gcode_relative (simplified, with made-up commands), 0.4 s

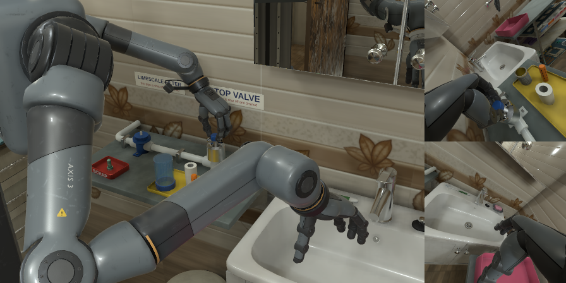R 389 -425 215, 0 1 -100, 100 0 0, 96, tips 17 -13 122, 29 106 123, 6 107 125, -18 107 121. L 569 186 125, 2 1 -100, -32 95 1, 16, tips 19 -30 123, 25 -64 125, 6 -61 124, -14 -42 56. Base. Camera -157 -917 819, 48 74 -48, 82 -56 -5

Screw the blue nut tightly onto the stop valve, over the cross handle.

T2 G91 G1 X-0.2 Y-0.9 Z0.3 A-0.4 B0.0 C-14.6 S0.7
T2 M100 (thumb) -0.6 -1.3 -0.6
T2 M100 (index) 0.1 1.1 -1.1
